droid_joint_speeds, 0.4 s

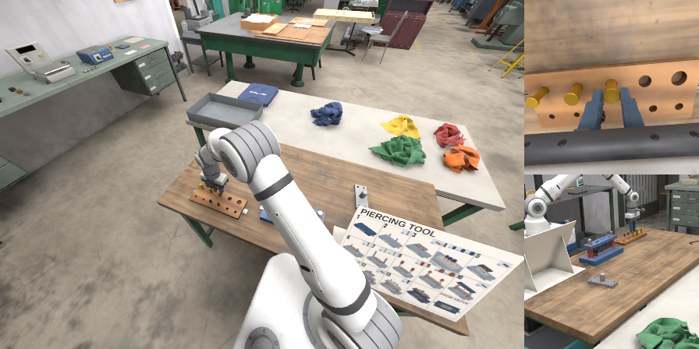R joints -65 52 84 0 45 63, 318 564 67, -1 -1 -100, 5 -100 1, 22. Torso joints 582. Base. Camera -8 182 766, 56 26 -79, 42 -91 0

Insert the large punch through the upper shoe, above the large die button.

[0.00, -0.04, 0.01, 0.00, 0.03, 0.00, 1.00, 0.000, 0.000, 0.000, 0.000]
